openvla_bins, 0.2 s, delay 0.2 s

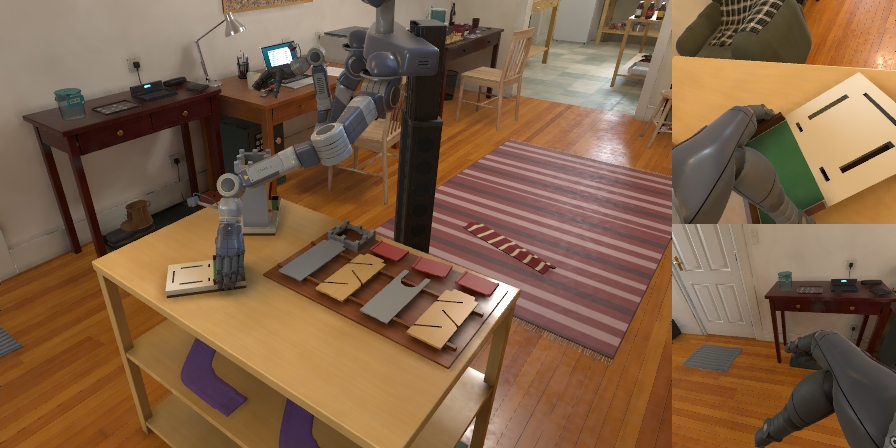R -272 -515 1930, -53 85 0, -73 -45 52, 96, tips 15 -12 123, 21 106 124, 4 106 125, -13 107 122, -28 104 102. L -320 130 1401, -19 82 55, -19 -58 79, 96, tips 16 22 118, 20 -114 118, 4 -114 121, -12 -114 117, -28 -115 94. Base. Camera 839, 0 -87 -50

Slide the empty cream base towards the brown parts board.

128 128 128 128 128 128 255 128 128 128 128 128 128 128 128 128 128 128 128 128 128 128 133 133 119 126 148 139 255 127 128 128 129 127 128 128 128 128 128 128 128 128 128 128 128 128 128
